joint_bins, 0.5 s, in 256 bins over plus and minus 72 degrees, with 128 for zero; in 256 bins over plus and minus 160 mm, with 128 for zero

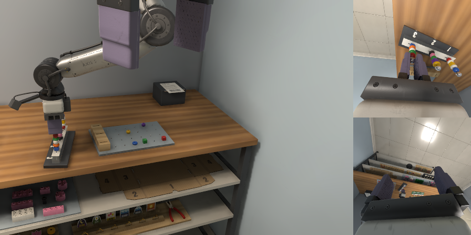R joints 76 21 -70 72 -107 99 -133, 632 -125 528, 0 0 -100, 0 -100 0, 94. L joints 40 15 -143 109 13 -69 -163, 43 112 117, 0 0 -100, -86 51 0, 13. Torso joints 654. Base. Camera 855 -385 610, -54 73 -43, 78 62 8

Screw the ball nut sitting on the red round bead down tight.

128 128 128 128 128 128 128 255 126 131 131 128 127 127 131 75 127 128 128 128
